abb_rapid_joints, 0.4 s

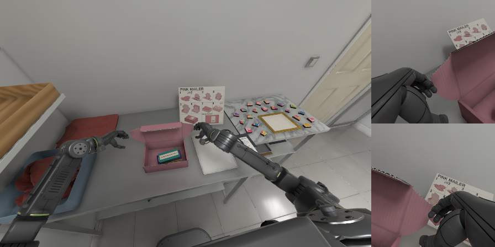R joints 16 44 -33 118 12 -48 66, 539 -162 1025, 38 38 -84, 92 -13 36, 32, tips 13 17 105, 18 62 106, 4 61 105, -10 62 102, -23 64 91. L joints 21 40 -19 97 66 -51 5, 566 205 1012, 9 -47 -88, -94 25 -23, 40, tips 13 -13 104, 17 -65 105, 4 -66 105, -10 -66 102, -23 -68 92. Torso joints 849. Base. Camera 133 -17 1522, 69 -15 -71, -21 -98 0
T_ROB_R: MoveAbsJ [16.1,44.3,-33.2,118.3,11.6,-47.9,66.1], vmax, fine, tool0;
T_ROB_R: g_MoveTo 31.6;
T_ROB_R: Set_thumb [12.5,17.2,104.7];
T_ROB_R: Set_index [18.1,61.6,105.7];
T_ROB_R: Set_middle [3.7,61.3,105.3];
T_ROB_R: Set_ring [-10.4,62.1,102.1];
T_ROB_R: Set_little [-22.9,63.8,91.3];
T_ROB_L: MoveAbsJ [21.0,39.7,-18.8,97.0,65.6,-51.2,5.4], vmax, fine, tool0;
T_ROB_L: g_MoveTo 40.1;
T_ROB_L: Set_thumb [12.7,-12.9,104.4];
T_ROB_L: Set_index [17.4,-65.3,105.1];
T_ROB_L: Set_middle [3.6,-65.9,105.1];
T_ROB_L: Set_ring [-10.2,-65.6,101.9];
T_ROB_L: Set_little [-23.4,-67.9,91.8];
Set_torso [848.8];
Set_base [0.0,0.0,0.0];

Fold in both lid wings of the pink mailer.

T_ROB_R: MoveAbsJ [14.5,42.8,-27.7,110.0,19.6,-38.9,72.2], vmax, fine, tool0;
T_ROB_R: g_MoveTo 29.8;
T_ROB_R: Set_thumb [12.5,18.2,104.7];
T_ROB_R: Set_index [18.1,60.6,105.7];
T_ROB_R: Set_middle [3.7,60.3,105.4];
T_ROB_R: Set_ring [-10.4,61.2,102.0];
T_ROB_R: Set_little [-22.9,62.8,91.3];
T_ROB_L: MoveAbsJ [19.0,34.1,-13.7,93.6,60.8,-45.7,20.0], vmax, fine, tool0;
T_ROB_L: g_MoveTo 33.2;
T_ROB_L: Set_thumb [12.7,-20.1,104.0];
T_ROB_L: Set_index [17.9,-62.3,105.1];
T_ROB_L: Set_middle [3.1,-62.9,105.1];
T_ROB_L: Set_ring [-10.2,-60.6,101.9];
T_ROB_L: Set_little [-23.4,-62.9,91.8];
